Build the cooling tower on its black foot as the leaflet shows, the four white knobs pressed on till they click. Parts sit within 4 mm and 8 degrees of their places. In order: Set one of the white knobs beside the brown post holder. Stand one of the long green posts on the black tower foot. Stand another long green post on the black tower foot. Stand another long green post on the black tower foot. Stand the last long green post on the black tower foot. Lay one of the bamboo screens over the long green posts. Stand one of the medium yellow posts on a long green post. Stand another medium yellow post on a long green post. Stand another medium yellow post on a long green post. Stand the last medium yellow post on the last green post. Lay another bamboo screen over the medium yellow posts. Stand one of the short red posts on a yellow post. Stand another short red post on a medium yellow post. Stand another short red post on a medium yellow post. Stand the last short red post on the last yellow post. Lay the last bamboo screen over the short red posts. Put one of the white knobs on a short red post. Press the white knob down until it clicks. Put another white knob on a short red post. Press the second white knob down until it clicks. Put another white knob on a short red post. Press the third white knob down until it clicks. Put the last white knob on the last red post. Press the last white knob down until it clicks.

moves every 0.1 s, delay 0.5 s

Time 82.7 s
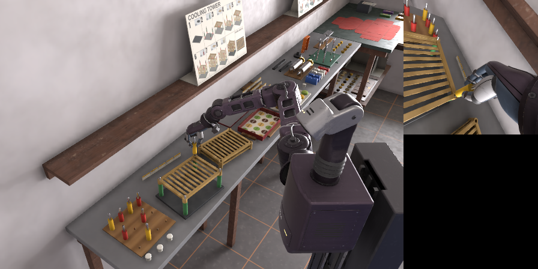C538 R493733533500600500401500511011t513526605i520549605m505550605r492536547l482535543e576663516

hold
Rt500510497i498494498
Rt500508498i499495498
Rt500504499i499498499m500498499
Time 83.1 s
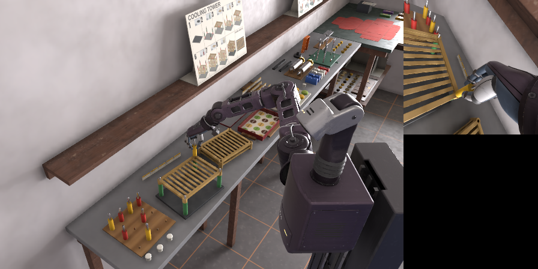C538 R493736533500600500401500511011t513526605i520549605m505550605r492536547l482535543e575663516

Rt501500500i501500500m500500501
Rt500498500i500503500m500502500
Rt500496500i500505500m500504500
Rm500504500
Rt500498500i500504500
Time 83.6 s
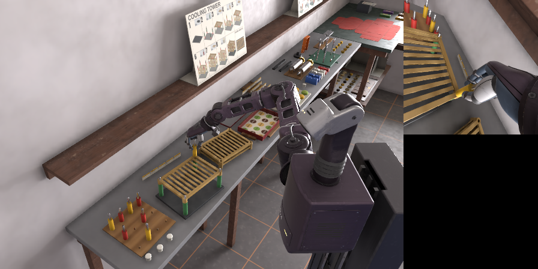C538 R494736533500600500401500511011t513525605i520549605m505550605r492536547l482535543e574663516

R499499498t500501500i500503500m500502500r500499504l500500501
Rt500501500r500499503l501498505
R499492498t500498500i500505500m500505500r500499506l500499503
R499479497t500497500l501499505
R495468488r500499504
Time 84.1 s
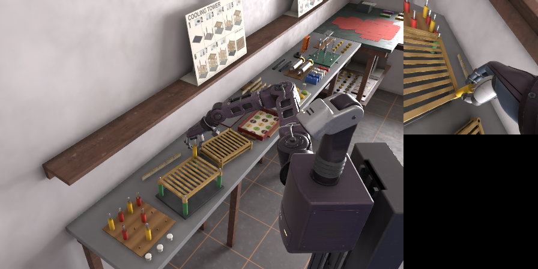C538 R494736533500600500401500511020t513521605i520554605m505554605r492536547l482535543e574663516

R489464472i500501500r500500502l500499503
R482475458
R476492448r500500501l500500501
R470507447
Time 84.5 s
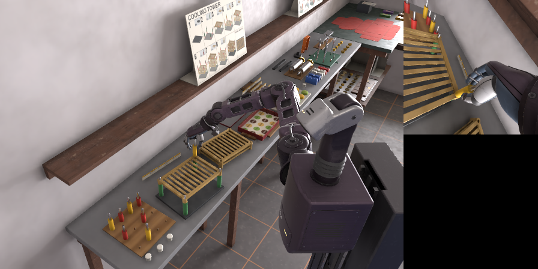C538 R493736533500600500401500511022t513522605i520557605m505556605r492534551l482533546e574663516

R464514449
R457515456
R451514462
R447513468
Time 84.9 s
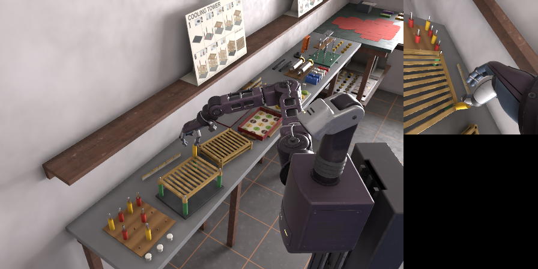C538 R489724522500600500401500511028t513519605i520560605m505560605r492534555l482533549e576661516

R446513470e442515487
R446514469e444512483
R447513468500500501500
R449514465
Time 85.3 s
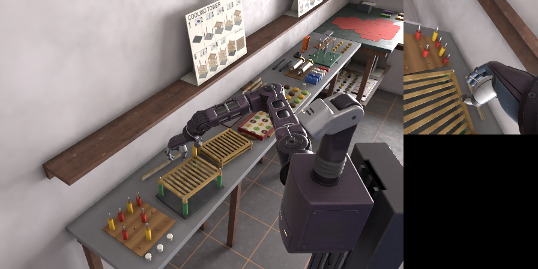C538 R475729504500600500401500511028t513519605i520560605m505560605r492534555l482533550e563665516

R451514462
R458515463
R465516468
R476516476
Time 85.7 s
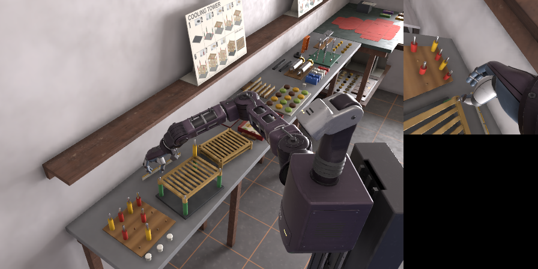C538 R454734493501600500401501511028t513519605i520560605m505560605r492534555l482533550e542671512

R486515486
R495513494
R500509498
R501505499
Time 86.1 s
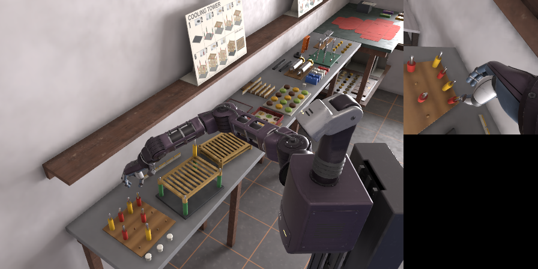C538 R436740480500600500401500511028t513519605i520560605m505560605r492534555l482533550e522676501

hold
hold
hold
hold
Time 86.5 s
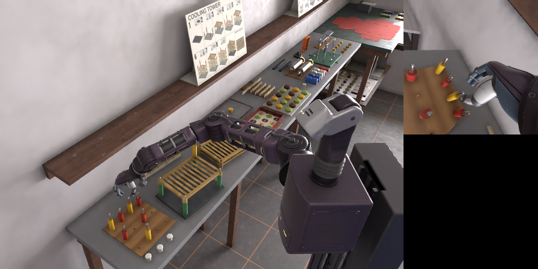C538 R431745475500600500401500511028t513519605i520560605m505560605r492534555l482533550e515680494

hold
R502499500
hold
hold
R502499499
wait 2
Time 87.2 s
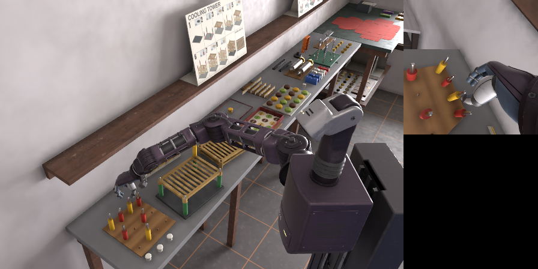C538 R431746475500600500401500511028t513519605i520560605m505560605r492534555l482533550e515681494

R501509499
R502519499
R502526499
R502525500
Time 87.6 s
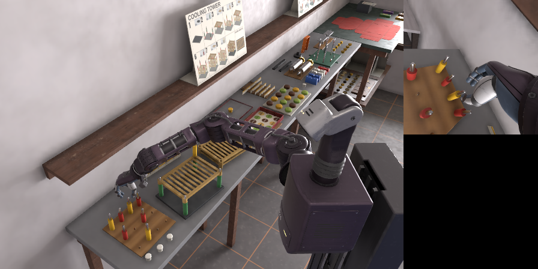C538 R431746475500600500401500511028t513519605i520560605m505560605r492534555l482533550e515681494

R501522499
R501518499
R501510499
R501504499
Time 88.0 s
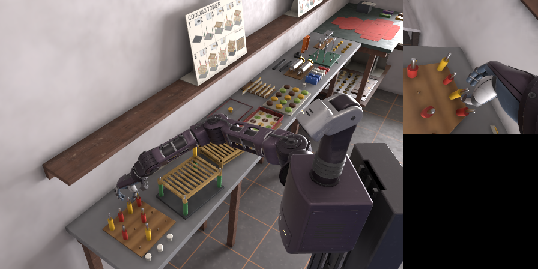C538 R431751475500600500401500511028t513519605i520560605m505560605r492534555l482533550e515683493

hold
Rt500506500i500496500m500495500
hold
Ri500495500m500495500
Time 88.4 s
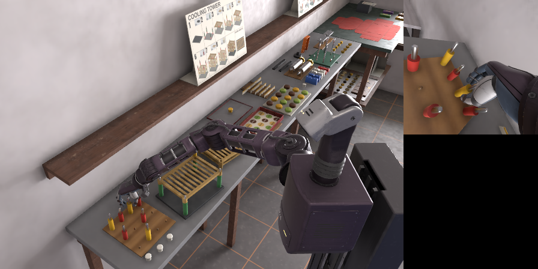C538 R432759475500600500401500511028t513519605i520560605m505560605r492534555l482533550e514687491

Rt500505500i500495500m500495500
Rt500505500i500495500m500495500
Rt500505500i500495500m500495500
Rt500500499i500495500m500500499
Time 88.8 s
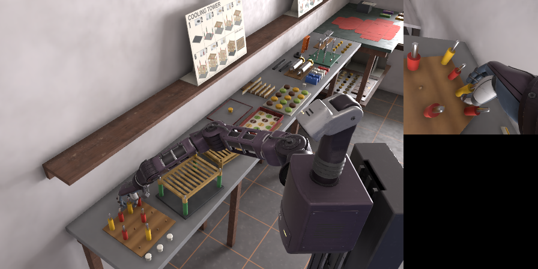C538 R432760475500600500401500511024t513521605i520558605m505558605r492534555l482533550e514688490

Rt500504499i500499500m500498499
Rt501509497i499498499m500496498r500500499l500500499
Rt501514496i499497498m500494498r500500497l500500498
R501498499t501511497m500495498l501500498
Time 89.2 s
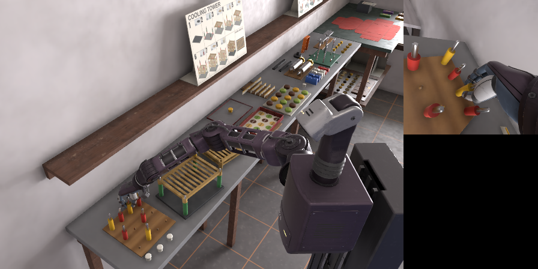C538 R432760475500600500401500511014t513526605i520553605m505553606r492534555l482533550e514688490

R501493499l501500498
R501485499r500500498l501500498
R502476499r500500498e503485508
R505468501i499495499r500500498l500500498
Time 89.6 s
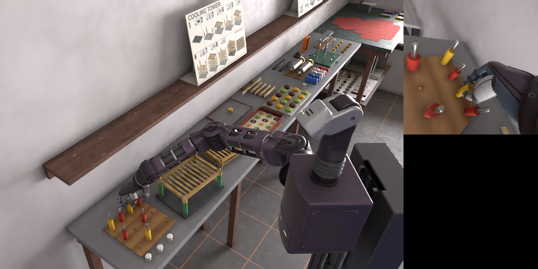C538 R432760475500600500401500511012t513527605i520551606m505552605r492534555l482533549e514688490

R515460505m500494498r500500498l500500498
R528457510r500500498
R541461515t501511497r500500498l500500498
R550469518t501512496i499494498m499493497r500501498
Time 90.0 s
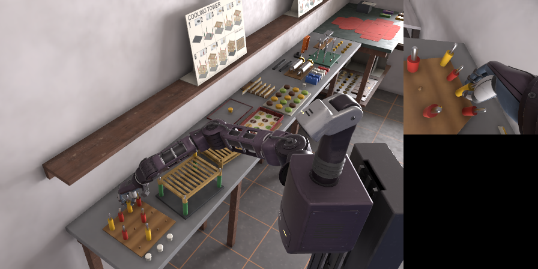C538 R432757475500600500401500511011t513528604i520552605m505552605r492534552l483533547e514687491

R554477519t501513496l500501499
R555480520
R556482520r499501499
R557484521
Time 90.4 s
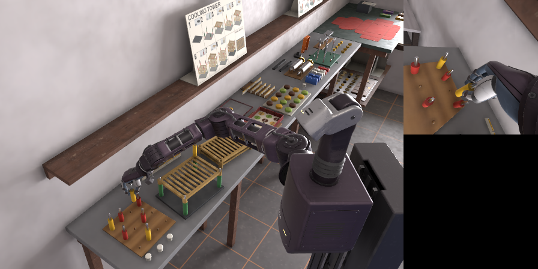C538 R436744477500600500401500511011t513528605i520551605m506552605r492534550l482533545e520679498

R558486521
R558488521
R558490521500502499500m500494498r500501499l500501499e561482506
R557492521500503499500e561484500
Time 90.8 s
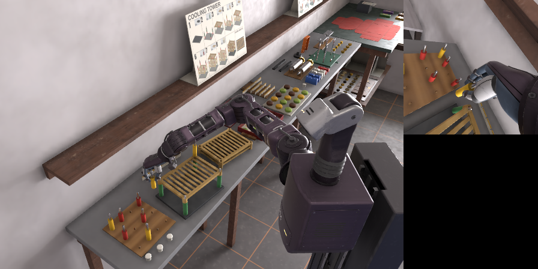C538 R458733485499600500401499511011t513528605i520551605m505551605r492534548l482534544e538673510

R558493521500505499500e563486495
R557494521500506499500e560484490
R557495521500507500500
R555497520500508499500
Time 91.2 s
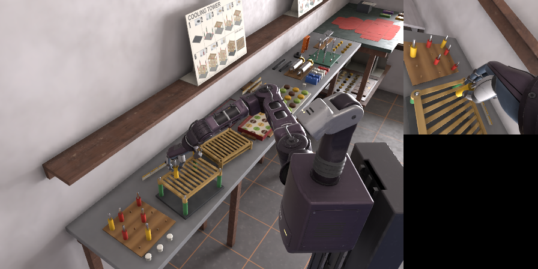C538 R479728494499600500401499511011t513528605i520551605m505551605r491535548l482534543e560666516

R547502517500508499500
R537507513500507499500
R522512508
R510513503
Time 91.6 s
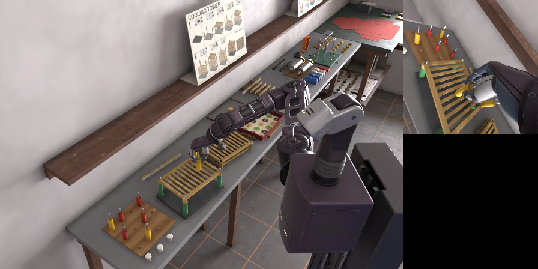C538 R498726501500600500401500517011t513528605i520551605m505552605r491536547l482535543e583660514

R502511500
R499507499
R499503499500501500500
hold
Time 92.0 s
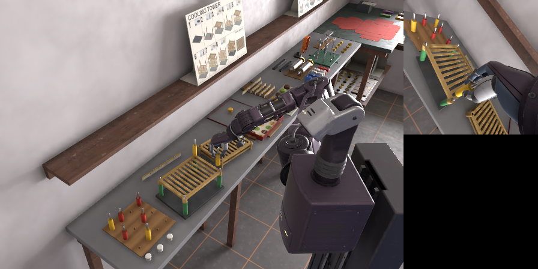C538 R518727508500600500404500527011t513528605i520551605m505552605r491536547l482535543e600654508

hold
hold
hold
hold
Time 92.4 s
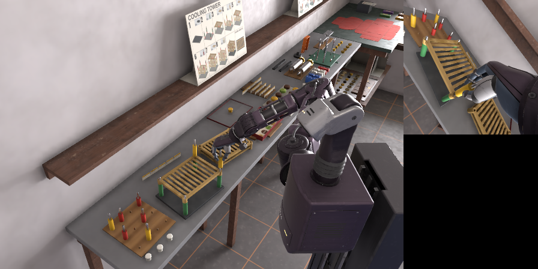C538 R520730509500600500404500528011t513528605i520551605m505552605r491536547l482535543e602655507

R497500498
hold
hold
R499500499
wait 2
R499502500
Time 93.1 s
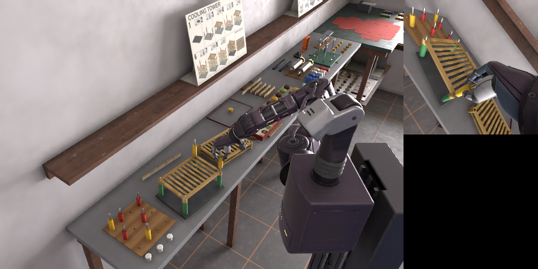C538 R520730509500600500404500528011t513528605i520551605m505552605r491536547l482535543e602656507

R499504500
R499505500
R499506499t500512496
R499507499
R499507499
R499508499
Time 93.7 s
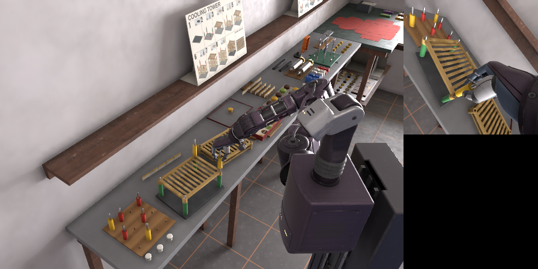C538 R519731509500600500404500528011t513528605i520551605m505552605r491536547l482535543e601656508

R499509499e500509501
Re499506501
R500503499
hold
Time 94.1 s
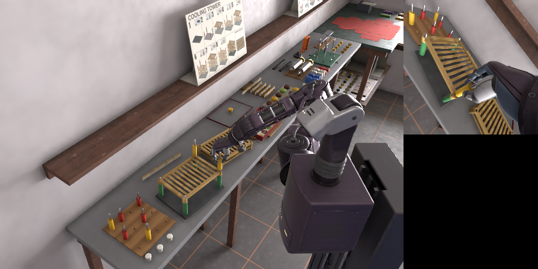C538 R519733509500600500404500528011t512528604i520551605m505552606r491536547l482535543e600657508

hold
hold
Rt501506499i499497499m500497499
Rt500501500i500500501m500499500
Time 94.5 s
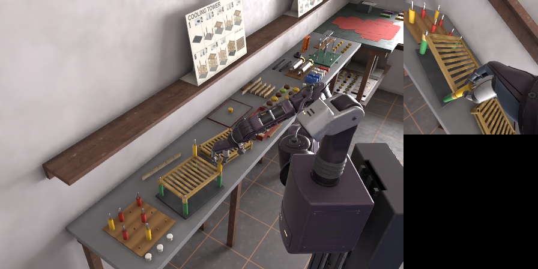C538 R519736509500600500404500528011t512528604i520551605m505552606r491536547l482535543e600660509

R499501499t500498500i500502500m500502500
Rt500496500i500505500m500505500
hold
Ri500503500
Rr500500501l500500501
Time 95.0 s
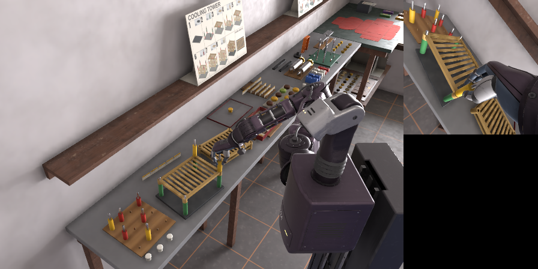C538 R519736509500600500404500528011t512528605i520551605m505551605r491536547l482535543e600660509

Rr500500503l500499503
R499492499t500496500i500504500m500503500r500497504
R498480498r500498505l501498504
R493466493r500500502l500499502
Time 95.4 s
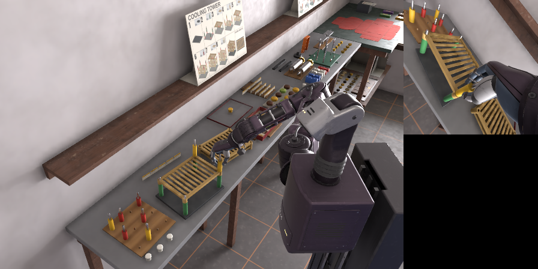C538 R519736509500600500404500528019t512524605i520555605m505555605r491536547l482535543e600660509

R485458484r500500502
R474463474r500500502l500500501
R464478464
R457496459r500500502l501500501
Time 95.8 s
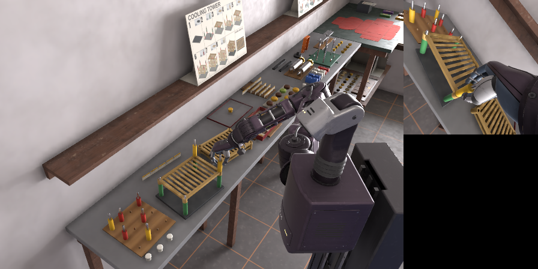C538 R519736509500600500404500528022t512522605i520556605m505557605r491535549l481534545e600659509

R454507457r500500502l501500501
R454512456l500500501
R455513455l500500501
R456513456l500500501
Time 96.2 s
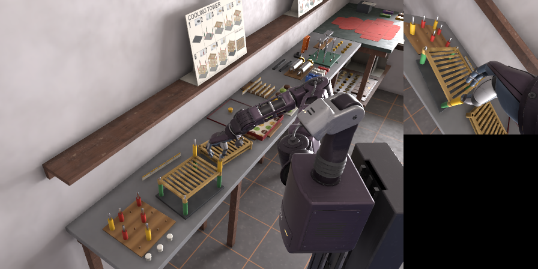C538 R514722505500600500404500529028t512519605i520559605m505559605r492534553l481533547e599654509

R456513456
R457513457
R457513457
R457514456e436515477
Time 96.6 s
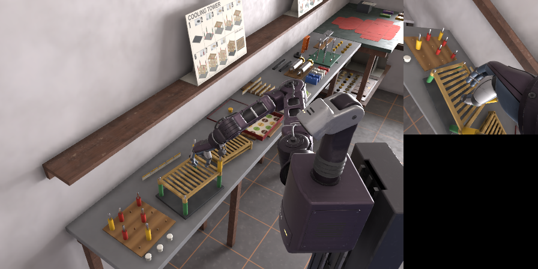C538 R500722491500600500404500528028t512519605i520560605m505559605r492534555l482533548e577661515

R457515456
R458515458
R459516458
R463519463
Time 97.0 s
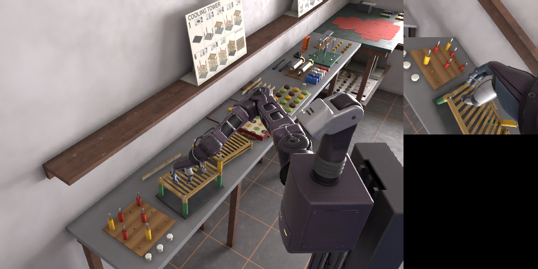C538 R481728473500600500404500529028t512519605i520560605m505559605r492534555l482533549e550669514

R472524470
R483524482
R492521491500499501500
R498514497
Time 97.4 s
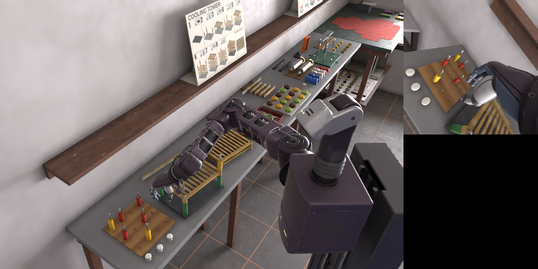C538 R465733457501600500404500528028t512519605i520560605m505559605r492534555l482533549e527675504

R501509498
R501504499
hold
hold
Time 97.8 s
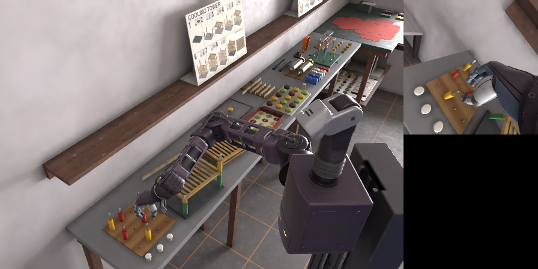C538 R453742446501600500404501528028t512519605i520560605m505559605r492534555l482533549e514681493

hold
hold
hold
R502499499
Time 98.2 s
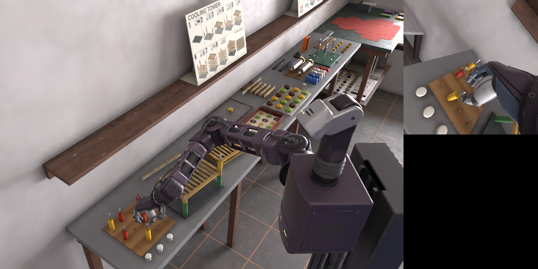C538 R452746445500600500404500528028t512519605i520560605m505559605r492534555l482533549e514684492

hold
R502499499
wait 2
R502510499e499501498
R502520499
R502527500
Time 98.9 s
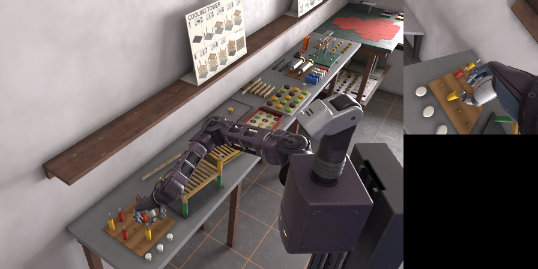C538 R452746445500600500404500528028t512519605i520560605m505559605r492534555l482533549e514684492

R501527500
R501523499
R500518498500500500500
R501511499
hold
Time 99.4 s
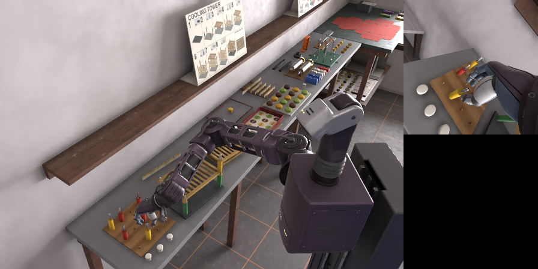C538 R453751445500600500404500528028t512519605i520560605m505559605r492534555l482533549e514684491

hold
Rt501506500i500495500m500495500
hold
Rt501506500i500495500m500494500
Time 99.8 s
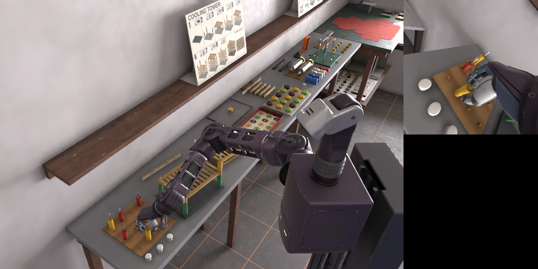C538 R453759445500600500404500528028t512519605i520560605m505559605r492534555l482533549e514689489

Rt500506500i500495500m500494500
Rt500505500i500495500m500494500
Rt500505500i500495500m500494500
Rt500504499i500499500m500498499
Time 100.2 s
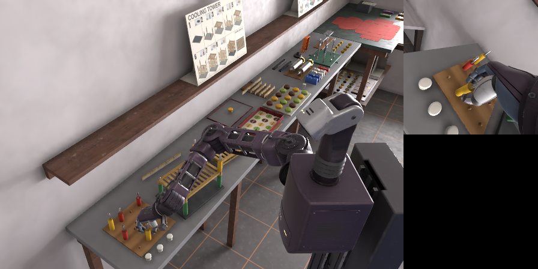C538 R453760445500600500404500528023t512521605i520557605m505557606r492534555l482533549e514690489

Rt501509497i499497499m500498498r500500499
Rt501514495i499496498m500496497r500500497l501500498
Ri499494497m500494497
R500498499t501513496i499492497m500493497
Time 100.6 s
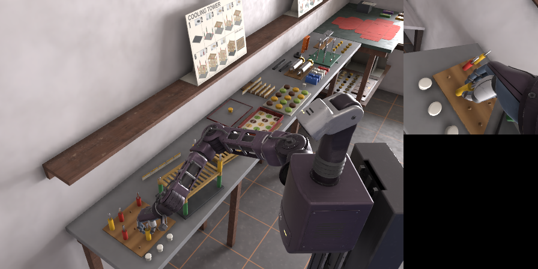C538 R453760445500600500404500528013t513526605i520552606m505551606r492534555l482533549e514690489

R501493499t501512496r500500498l500500498
R501485499r500500498
R501474501r500500498l500500498
R501466506500501500500
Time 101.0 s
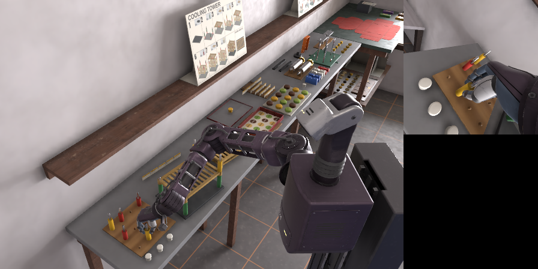C538 R453760445500600500404500528011t513528605i520553606m505551605r492534554l482533548e514690489

R503460520500502500500i498493498r500500498l500501498e511476520
R506460535500504500500e519473526
R508463548500505500500e528475530
R508468553500505500500r500501498l500501499e533479529
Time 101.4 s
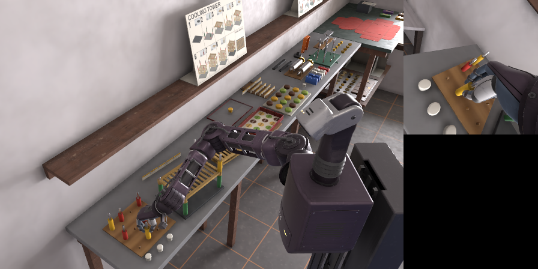C538 R453758445500600500404500528010t513528604i521552605m505551605r492534552l482533546e514689490

R508470556500505500500e535479527
R509472556500506500500
R509475556500506500500
R508479556501506500500
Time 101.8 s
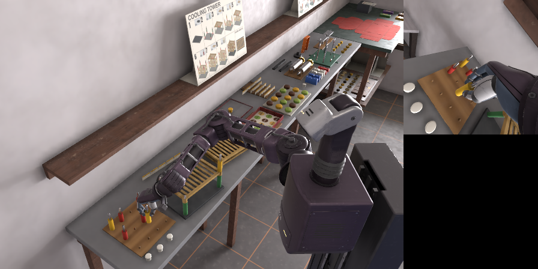C538 R454742454500600500405500531011t513528604i520552605m505550605r492533549l482534544e518681496

R507486551501505500500r500501499l500500499
R506494543501504500500
R504503527500503500500
R503509514
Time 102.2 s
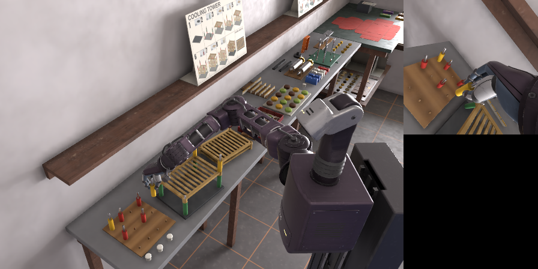C538 R457733473500600499407500537011t513528605i520552605m505550605r492534548l482535543e530673507

R501510504
R500507500
R500504498
hold
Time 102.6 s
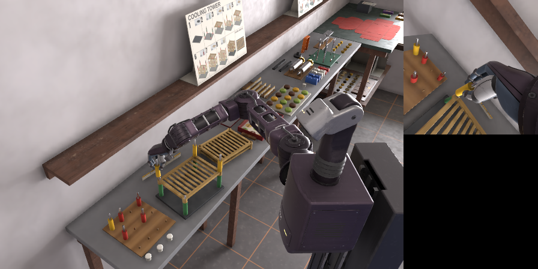C538 R460727493500600500410500543011t513528604i520552605m505550605r492535547l482535543e541670512

hold
hold
R501501499
R501503499
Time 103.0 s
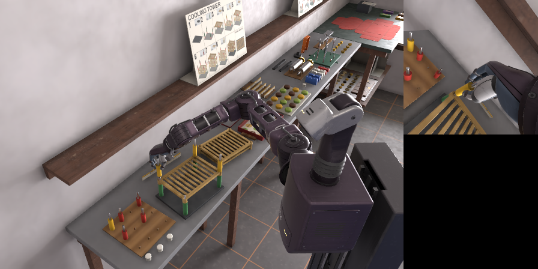C538 R460730497500600500410500544011t513528604i520552605m505550605r492535547l481535542e542670512

R501505499
R500506499
R500506499
R501507499
R501508499
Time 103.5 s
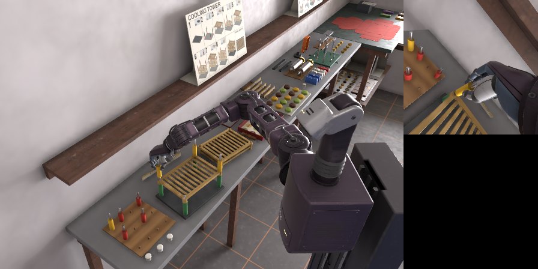C538 R460731496500600500410500544011t513528604i520552605m505550605r492535547l481535542e542670512

R501508499
R500506499
hold
hold
